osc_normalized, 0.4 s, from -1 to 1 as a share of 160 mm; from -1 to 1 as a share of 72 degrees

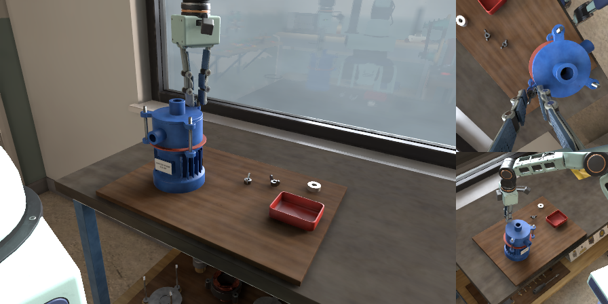R 538 326 212, 0 1 -100, -99 12 0, 23. Base. Camera 58 -273 423, 64 64 -42, 72 -69 4

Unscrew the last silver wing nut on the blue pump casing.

[0.001, 0.001, 0.006, -0.004, -0.004, 0.715, 0.67, 0.000, 0.000, 0.000]
